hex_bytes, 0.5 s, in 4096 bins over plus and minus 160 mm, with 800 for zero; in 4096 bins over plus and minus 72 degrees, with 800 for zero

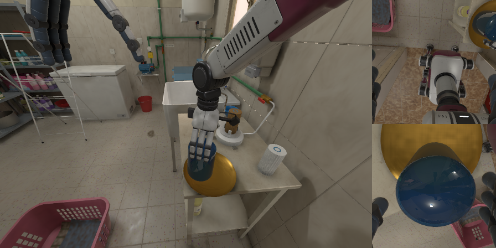R 61 314 325, 0 100 0, -30 0 -95, 111, tips 0 -65 145, 23 63 147, 0 64 146, -23 63 147. L -170 28 272, 0 100 0, 100 0 9, 126, tips 0 76 145, 23 -74 147, 0 -74 147, -23 -74 147. Camera 1275, 0 58 81, 100 0 0

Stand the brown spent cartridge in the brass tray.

8C46415797FE7FE9E053F80089E7FF80074E7FC80073E8018007457F7800800800800800800000800800800800800800800800800800800800
